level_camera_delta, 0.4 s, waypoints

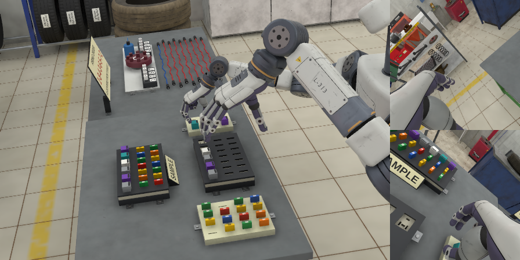R -77 977 1834, 0 100 0, -99 0 -13, 37, tips 15 21 124, 24 72 125, 6 72 125, -10 40 66, -22 39 60. L 38 556 985, 0 100 0, 100 0 3, 96, tips 15 12 123, 21 -106 124, 4 -106 125, -13 -107 122, -28 -104 102. Base. Camera 1922, -4 49 87, 100 8 0

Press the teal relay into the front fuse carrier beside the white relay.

R491514557501500500500t500500500i500500500m500500500r500501499l501500500 L500500500 B500500500
